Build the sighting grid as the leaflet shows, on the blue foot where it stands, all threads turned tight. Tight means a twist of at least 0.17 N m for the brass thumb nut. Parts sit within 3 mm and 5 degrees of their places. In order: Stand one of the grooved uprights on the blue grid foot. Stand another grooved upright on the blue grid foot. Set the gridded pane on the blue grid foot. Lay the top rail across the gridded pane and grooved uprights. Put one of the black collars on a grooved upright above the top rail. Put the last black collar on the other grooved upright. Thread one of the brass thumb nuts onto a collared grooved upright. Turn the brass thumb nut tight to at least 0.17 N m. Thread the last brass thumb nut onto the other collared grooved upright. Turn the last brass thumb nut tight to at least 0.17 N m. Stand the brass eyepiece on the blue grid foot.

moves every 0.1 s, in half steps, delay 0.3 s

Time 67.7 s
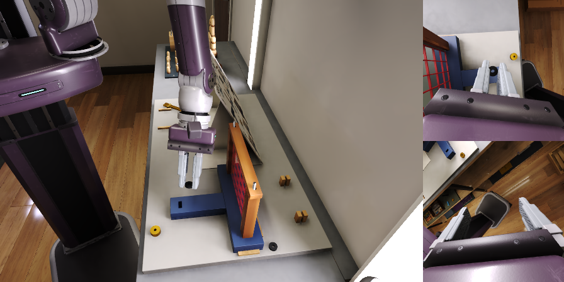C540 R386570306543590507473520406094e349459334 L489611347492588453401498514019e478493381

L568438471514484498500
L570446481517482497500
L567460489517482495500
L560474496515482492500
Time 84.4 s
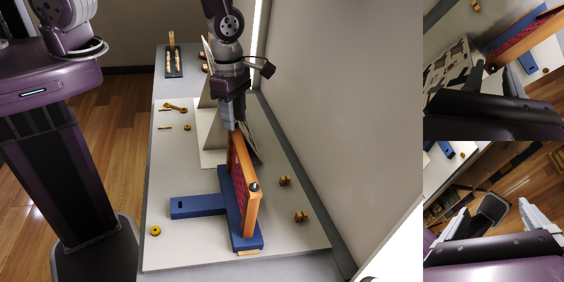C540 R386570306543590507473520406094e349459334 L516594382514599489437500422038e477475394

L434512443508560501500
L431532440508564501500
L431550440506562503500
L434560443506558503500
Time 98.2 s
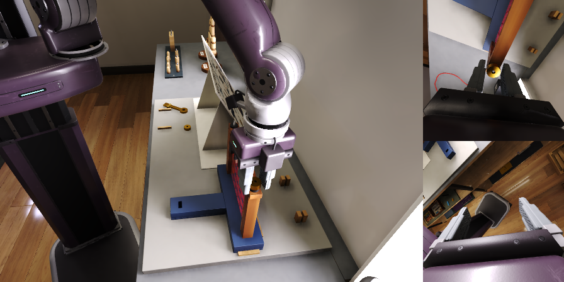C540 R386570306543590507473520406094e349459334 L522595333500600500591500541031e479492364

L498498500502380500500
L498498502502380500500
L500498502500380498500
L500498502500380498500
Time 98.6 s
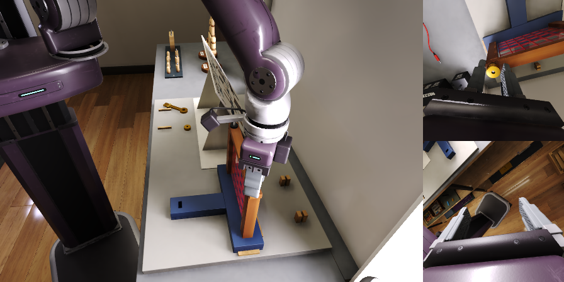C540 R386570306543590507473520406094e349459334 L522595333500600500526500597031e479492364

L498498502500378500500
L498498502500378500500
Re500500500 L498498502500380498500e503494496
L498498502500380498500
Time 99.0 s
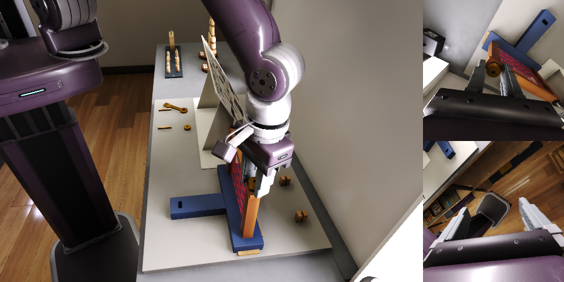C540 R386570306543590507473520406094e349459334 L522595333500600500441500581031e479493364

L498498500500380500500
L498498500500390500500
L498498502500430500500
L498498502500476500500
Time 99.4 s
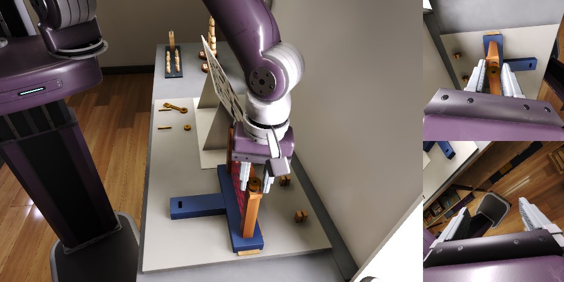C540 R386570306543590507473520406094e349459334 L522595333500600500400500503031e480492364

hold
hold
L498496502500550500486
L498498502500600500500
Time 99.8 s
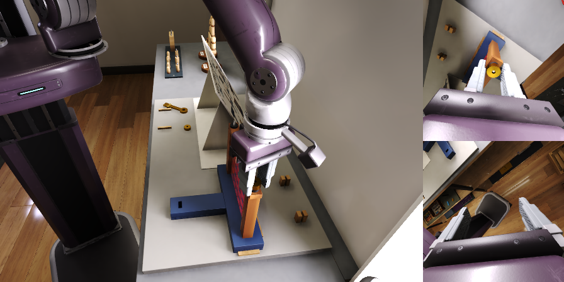C540 R386570306543590507473520406094e349459334 L522595333499600500412500452031e480492364

L498498502500618500500
L498498502498614500500
L498498502498586500492
L498498502500558500500
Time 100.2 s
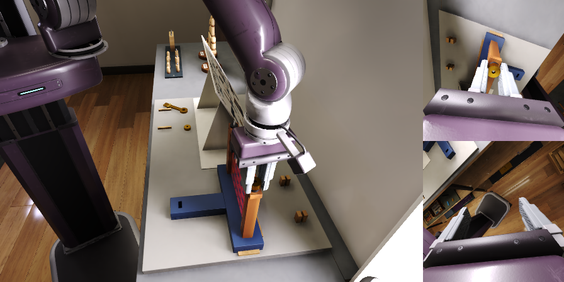C540 R386570306543590507473520406094e349459334 L522595333500600500401500486023e480492364

L498498500500542500500
L498498500500540500500
L498498502500540500500
L498498502500544500500
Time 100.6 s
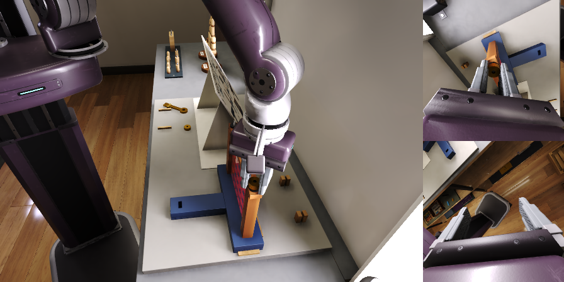C540 R386570306543590507473520406094e349459334 L522595333500600500413500549023e480492364

L498498502498572500500
L498498502498602502500
L498498502500616502500
L496498499500620500500
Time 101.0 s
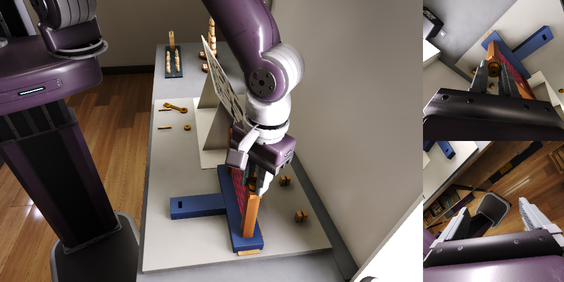C540 R386570306543590507473520406094e349459334 L522595333500600501429500571023e479492364

L496498499500620500500
L498498502500620502500
L498498502500620502500
L498498502500618502500
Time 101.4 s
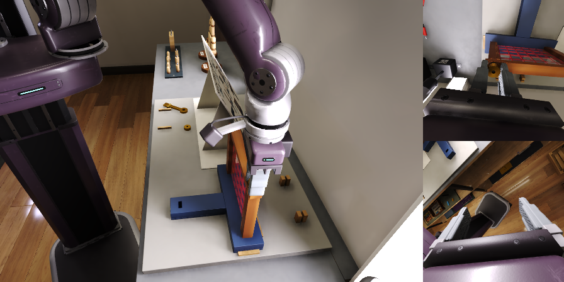C540 R386570306543590507473520406094e349459334 L522595333500600500508500600023e479492364

L496498501500620502500
L496498501498622502500
L496498501498620502500
L498498502500614500500
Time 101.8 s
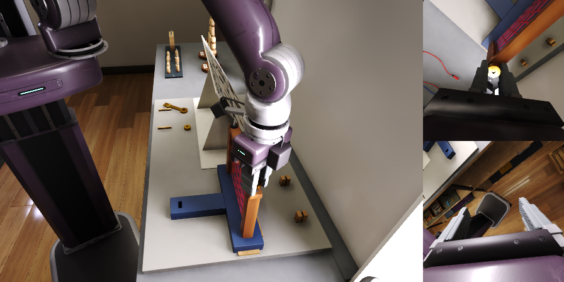C540 R386570306543590507473520406094e349459334 L523595333500600501582500557023e479492364

L498498502500588500500
L498498502500556500500
L498498502500542500500
L498498502500540500500
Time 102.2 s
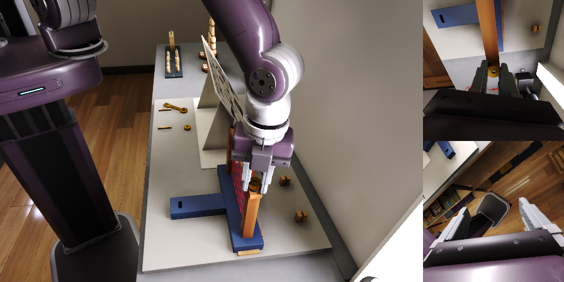C540 R386570306543590507473520406094e349459334 L522595333500600500596500471023e479492364

L498498502500540500500
L498498502500544500500
L498498502500572500500
L498498502500602502500
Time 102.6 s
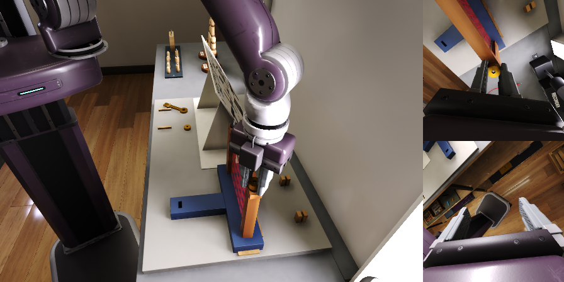C540 R386570306543590507473520406094e349459334 L522595333500600500579500438023e479492364

L498498502500616502500
L498498502500604500510
L498498502500522500508
L498498502500430500500
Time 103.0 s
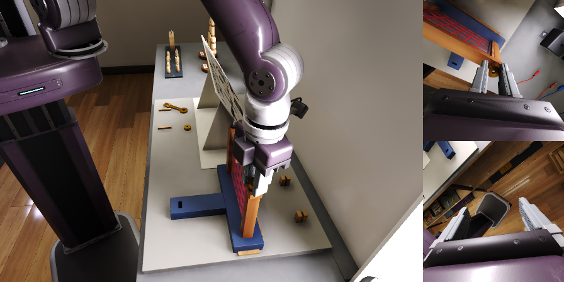C540 R386570306543590507473520406094e349459334 L522595333500600500536500407023e479492364

L498498502500388500500
L498498502500382500500
L498498500500378500500
L498498500502380500500
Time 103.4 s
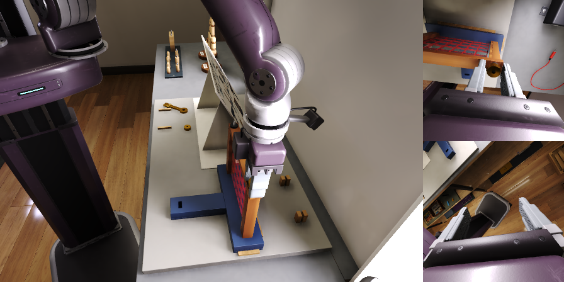C540 R386570306543590507473520406094e349459334 L522595333500600500520500402031e479493364

L498498502502380500500
L498498502500380498500
L498496502500380498500
L498496502500380500500
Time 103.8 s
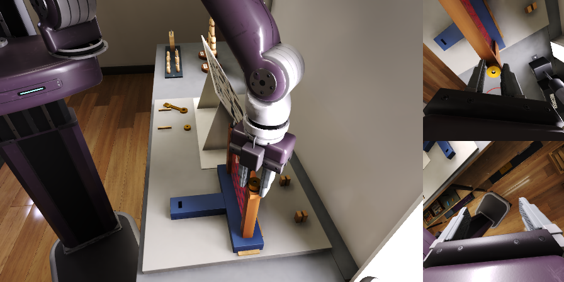C540 R386570306543590507473520406094e349459334 L522595333500600500588500453031e479493364

L498498502500380500500
L498498502500380500500
L498498500500380500500
L498498502500380500500
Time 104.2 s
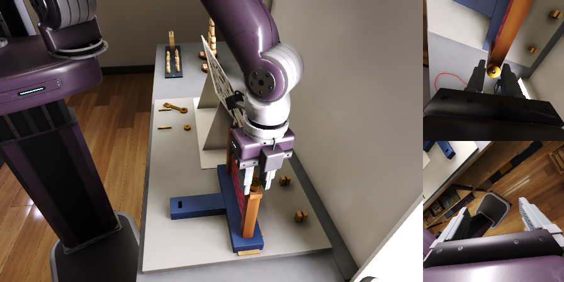C540 R386570306543590507473520406094e349459334 L522595333500600500595500530031e479493364

L498498502500380500500
L498498502500380500500
L498498502500382500500
L498498502500380500500
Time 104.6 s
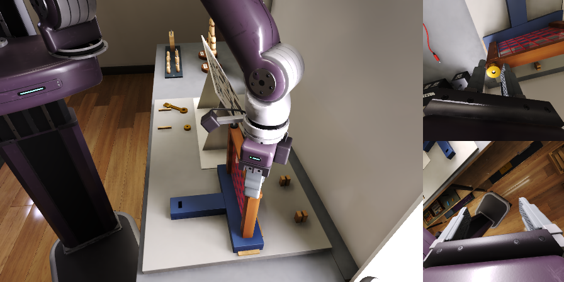C540 R386570306543590507473520406094e349459334 L522595333500600500526500597031e479493364

L498498502500380500500
L498498502500382500500
L498498500502380500500
L498498500502380500500
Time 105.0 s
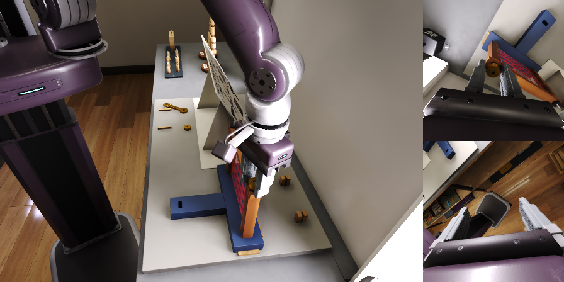C540 R386570306543590507473520406094e349459334 L522595333500600500440500580031e479493364

L498498502500382498500
L498498502500388498500
L498498502500430498500
L498498502500474500500
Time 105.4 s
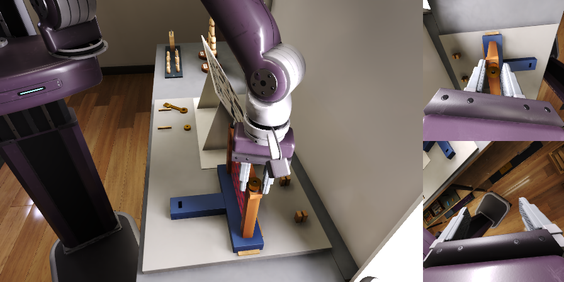C540 R386570306543590507473520406094e349459334 L522595333499600501400499503031e479493364

L498496500500496500500
hold
hold
L498498502500550500486
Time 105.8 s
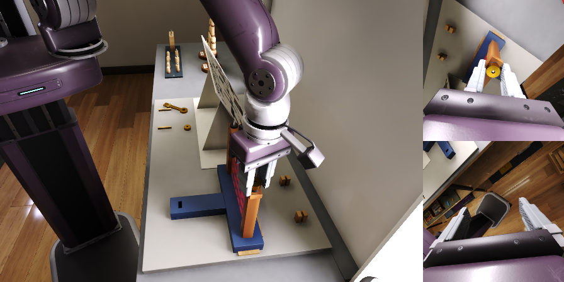C540 R386570306543590507473520406094e349459334 L522595333500600500412500452031e479493364

L498498502500600500500
L500498502498620500500
L500498502498620500500
L498498502500618500500
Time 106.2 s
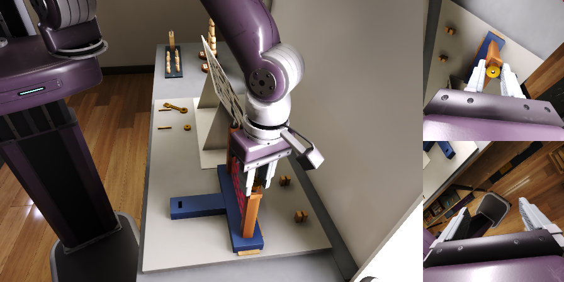C540 R386570306543590507473520406094e349459334 L522595333500600500407500464031e479493364

L498498502500620500492
L498498502500620500500
L498498502500620502500
L498498502500620502500
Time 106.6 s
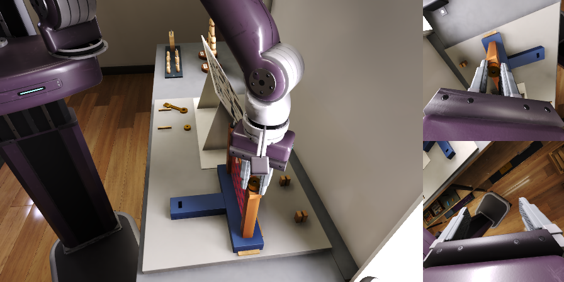C540 R386570306543590507473520406094e349459334 L522595333500600500414500550024e479493364

L498498502498620500500
L496498501498620500500
L498498502500620500500
L498498500500620502500
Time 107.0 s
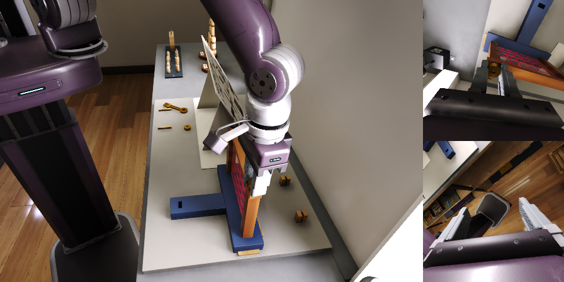C540 R386570306543590507473520406094e349459334 L522595333500600501475499597024e479493364

L498498502500620502500
L498498502500620500500
L496498501500620500500
L496498501500620500500
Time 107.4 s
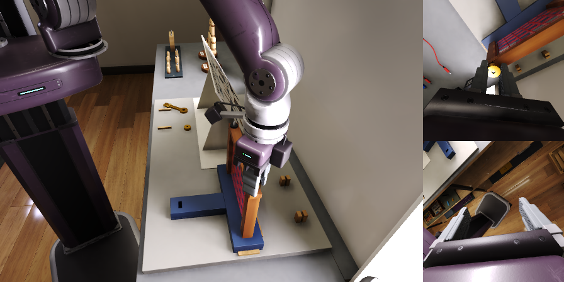C540 R386570306543590507473520406094e349459334 L522595333500600500568500573024e479493364

L498498502500620502500
L498498502500620502500
L498500502500620502500
L498500502500620502500
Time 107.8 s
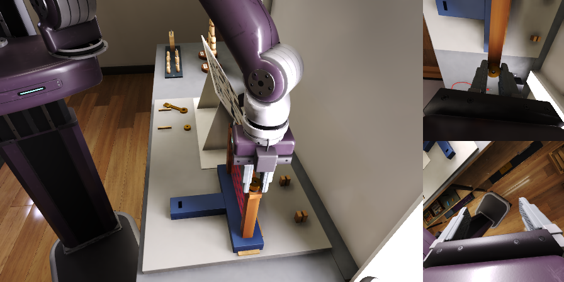C540 R386570306543590507473520406094e349459334 L522595333501600501600500492024e479493364

L498500502498620502500
L498500502498618500500
L498500502500604500510
L498500500500522500507
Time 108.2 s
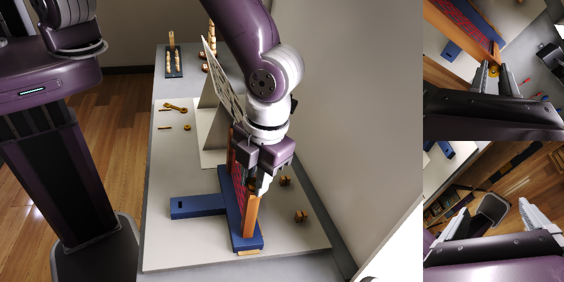C540 R386570306543590507473520406094e349459334 L522595333500600501556500417024e479493364

L498498500500430500500
L498496502500388498500
L498496502500380498500
L498498502500380500500
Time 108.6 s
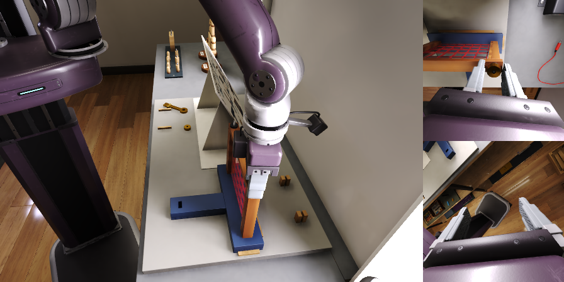C540 R386570306543590507473520406094e349459334 L522596333500600501500501400033e479494364

L498498502500380500500
L498498502500380500500
L498498500500378500500
L498498502500380500500
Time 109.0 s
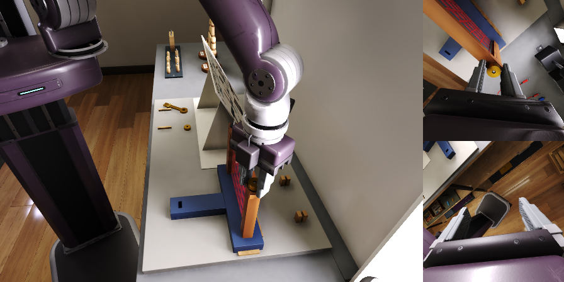C540 R386570306543590507473520406094e349459334 L522595333500600500576500435031e479493364

L498498502502380500500
L498498502502380500500
L498498500500380500500
L498498502500380500500
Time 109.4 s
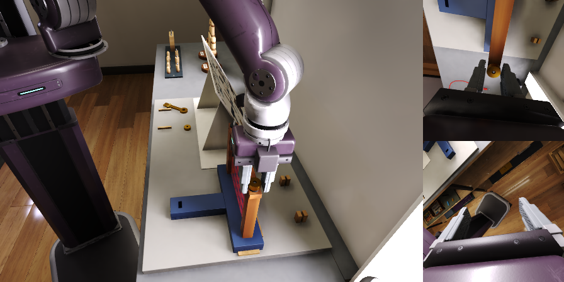C540 R386570306543590507473520406094e349459334 L522596333500600500598500519031e479493365

L498498502500380500500
L498498502500382498500
L498498502500380498500
L498498502500380500500
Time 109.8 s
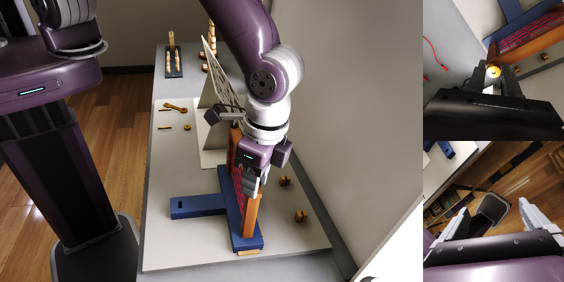C540 R386570306543590507473520406094e349459334 L522595333500600500555500583031e479494364

L498498502500380500500
L500498500500380500500
L498498500500380500500
L498498502500380500500
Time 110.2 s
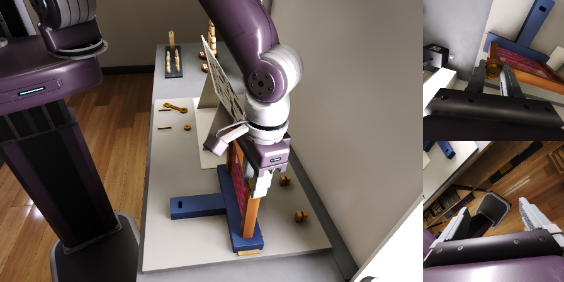C540 R386570306543590507473520406094e349459334 L522596333500600500460500592031e479494365

L498498502500380498500
L498496502502380498500
L498496502500390500500
L498498502500430500500
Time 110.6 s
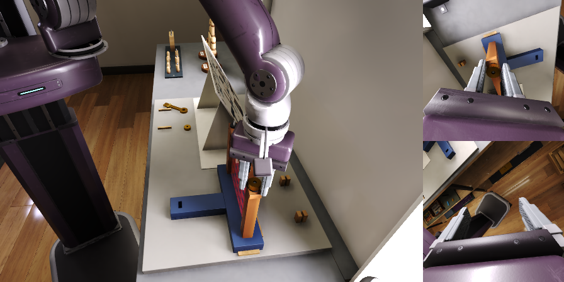C540 R386570306543590507473520406094e349459334 L522596333499600500407499536031e479494365

L498498502500474500500
L498498500
hold
L498498502500508500487
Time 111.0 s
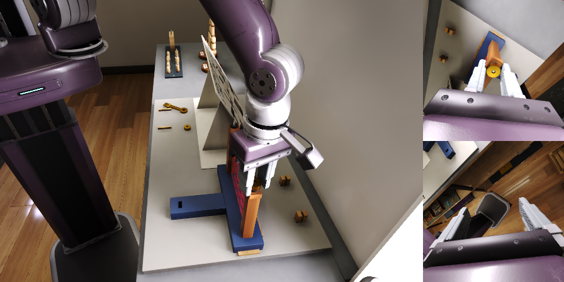C540 R386570306543590507473520406094e349459334 L522595333500600500412500453031e479494365

L498498502500550500500
L498498502500596500500
L498498502500616500500
L498498502498620500492
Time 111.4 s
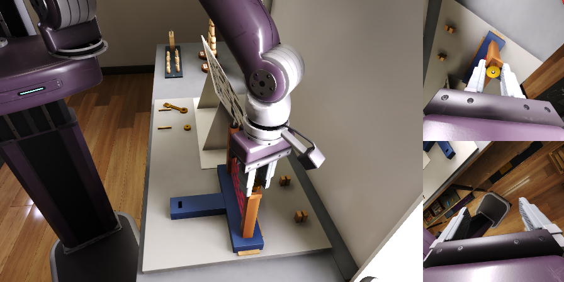C540 R386570306543590507473520406094e349459334 L522596333500600500412500453024e479494365

L498498502498618500500
L498498502500618500500
L498498500500620500500
L498498500500622502500
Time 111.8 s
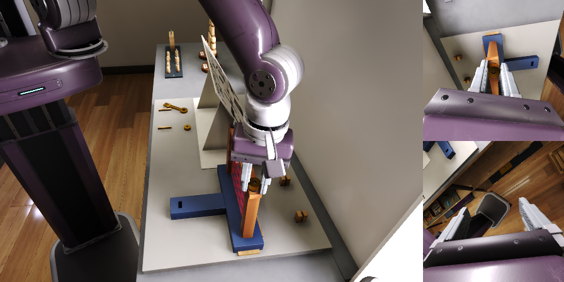C540 R386570306543590507473520406094e349459334 L522596333500600500405500530024e479494364

L498498502500622502500
L498498502498620502500
L498498502498620500500
L498498502500620500500
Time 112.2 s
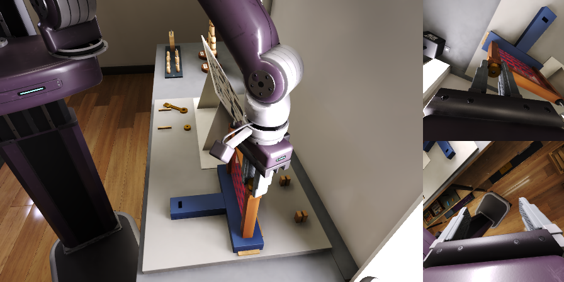C540 R386570306543590507473520406094e349459334 L522596333500600501464499593024e479494364

L498498502500620500500
L498498502500620500500
L498498502500620500500
L498498500500620502500
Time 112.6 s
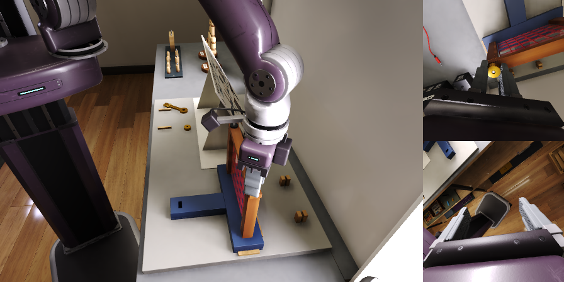C540 R386570306543590507473520406094e349459334 L522596333500600500550500586024e479494365

L498498502500620502500
L498498502498620502500
L496498501498620500500
L496498501500620500500
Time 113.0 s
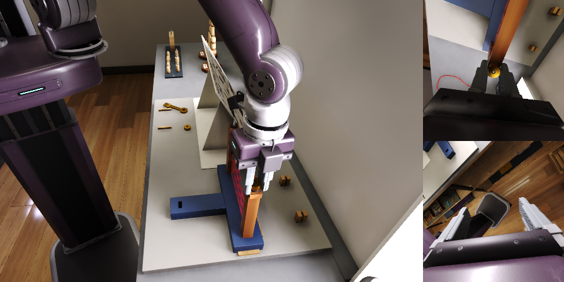C540 R386570306543590507473520406094e349459334 L522596333500600501599500515024e479494364

L498498502500620500500
Re500500500 L498498502500622502500e507498497
L498498502500620502500
L498498502500602500510
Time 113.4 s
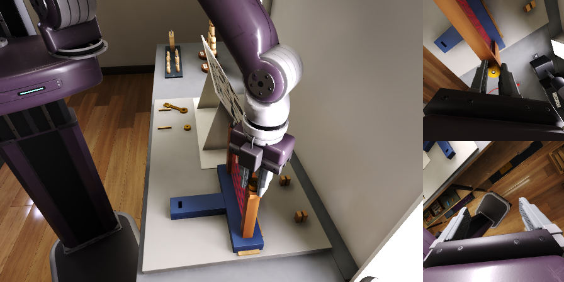C540 R386570306543590507473520406094e349459334 L522596333500600500574500432024e479494365

L498498502500520500508
L498498500500432500500
L498498502500388500500
L498498502500380500500
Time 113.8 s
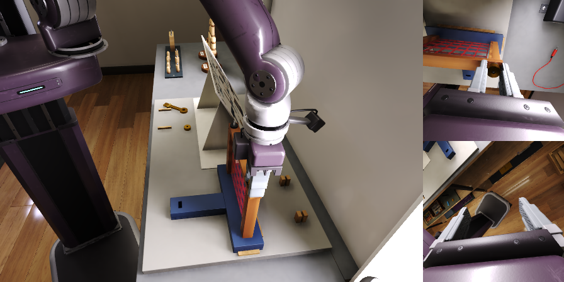C540 R386570306543590507473520406094e349459334 L522596333500600500497500400034e479493364

L498498502500380500500
L498498502502380498500
L498498502502380500500
L498498500500380500500
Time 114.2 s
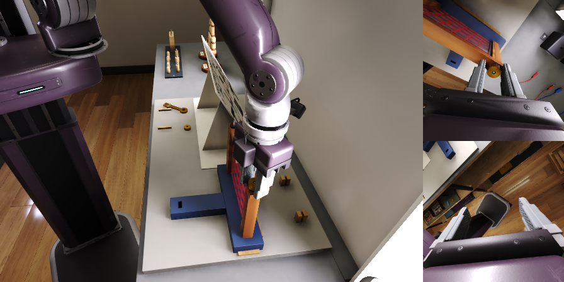C540 R386570306543590507473520406094e349459334 L522596333500600500560500420032e479493364

L498498502500380500500
L498498502500380500500
L498498502500380500500
L498496502502382500500
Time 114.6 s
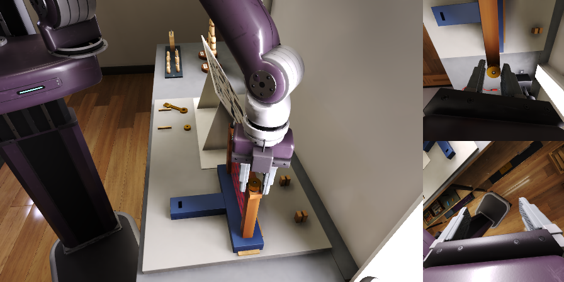C540 R386570306543590507473520406094e349459334 L522596333500600500599500486032e479494364

L498496502502382500500
L498498500500382498500
L498500500500380498500
L498498502500380500500
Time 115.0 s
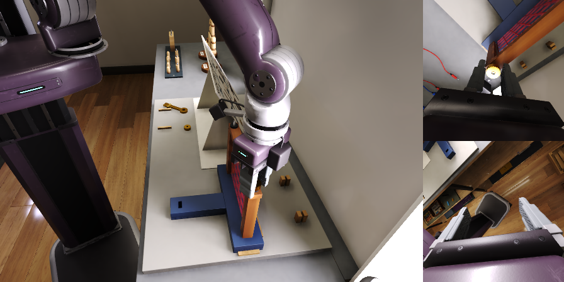C540 R386570306543590507473520406094e349459334 L522596333500600500565500576032e479494364

L498498502500380500500
L498498502500382500500
L498498502500382500500
L498496502500380498500
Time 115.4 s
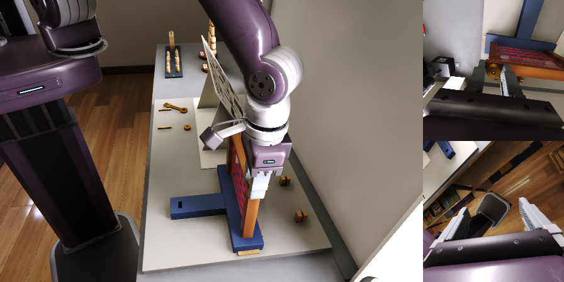C540 R386570306543590507473520406094e349459334 L522596333500600500481500598032e479494364

L498496502500378498500
L498498500500380500500
L498498502500382500500
L498498502500388500500
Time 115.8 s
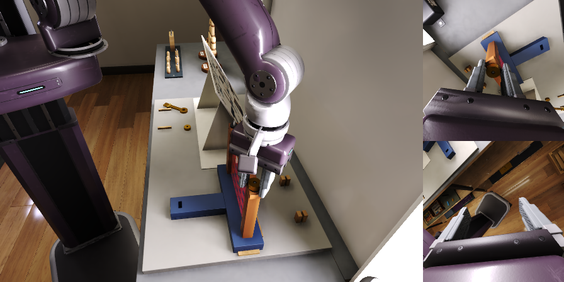C540 R386570306543590507473520406094e349459334 L522596333500600500417499556032e479494364

L498498502500430500500
L498498502500476500500
hold
hold
